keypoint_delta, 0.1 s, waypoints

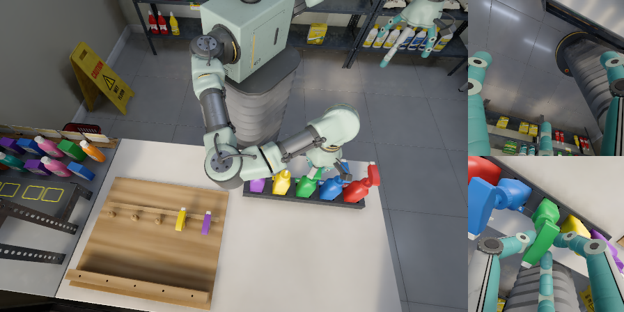R 250 660 315, 6 100 -2, -99 6 9, 22, tips 0 -23 146, 14 10 145, -15 9 144. L 493 462 624, 0 100 0, -69 0 -72, 142, tips 0 82 147, 71 -41 147, -71 -41 147. Base. Camera 879, -1 88 48, 100 1 0

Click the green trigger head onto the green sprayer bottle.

R501506499483501503513499500t500522489i495484494m504486495 L501501499 B500500500
